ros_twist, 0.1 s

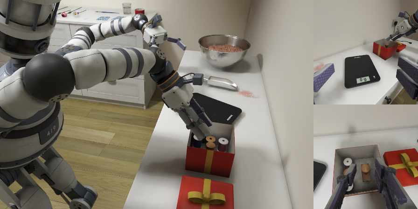R 553 78 134, 67 -4 -74, -6 -100 0, 40. L 371 414 201, 79 -54 -29, -56 -83 2, 120. Camera 595 -480 569, -26 79 -55, 95 31 0

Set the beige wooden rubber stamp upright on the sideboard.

right_twist: {linear: {x: 0.066, y: -0.006, z: -0.115}, angular: {x: 0.00, y: 0.00, z: 0.00}}
right_gripper: {position: 0.040}
left_twist: {linear: {x: 0.000, y: 0.000, z: 0.000}, angular: {x: 0.00, y: 0.00, z: 0.00}}
left_gripper: {position: 0.120}
